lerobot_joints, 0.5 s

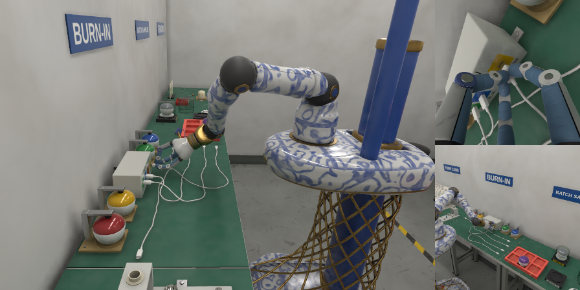R joints -33 75 -47 122 -14 -66 -128, 606 -66 50, 83 1 -56, -56 -1 -83, 6, tips 0 -6 141, 14 2 144, -13 2 145. Torso joints 579. Base. Camera 441 946 535, -5 -93 -37, -100 4 4
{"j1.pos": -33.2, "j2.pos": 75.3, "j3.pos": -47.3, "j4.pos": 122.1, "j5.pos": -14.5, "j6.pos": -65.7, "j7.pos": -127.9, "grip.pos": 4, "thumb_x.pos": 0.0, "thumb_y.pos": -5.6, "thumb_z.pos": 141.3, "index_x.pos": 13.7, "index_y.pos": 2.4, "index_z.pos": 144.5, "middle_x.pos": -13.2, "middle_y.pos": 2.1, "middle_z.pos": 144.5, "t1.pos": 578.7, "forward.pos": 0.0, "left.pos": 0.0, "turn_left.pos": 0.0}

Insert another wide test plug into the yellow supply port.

{"j1.pos": -33.3, "j2.pos": 75.5, "j3.pos": -47.1, "j4.pos": 121.2, "j5.pos": -14.2, "j6.pos": -64.9, "j7.pos": -127.8, "grip.pos": 0, "thumb_x.pos": 0.0, "thumb_y.pos": -6.0, "thumb_z.pos": 141.6, "index_x.pos": 0.5, "index_y.pos": 0.9, "index_z.pos": 138.5, "middle_x.pos": -0.3, "middle_y.pos": 0.1, "middle_z.pos": 138.8, "t1.pos": 578.7, "forward.pos": 0.1, "left.pos": 0.0, "turn_left.pos": 0.0}
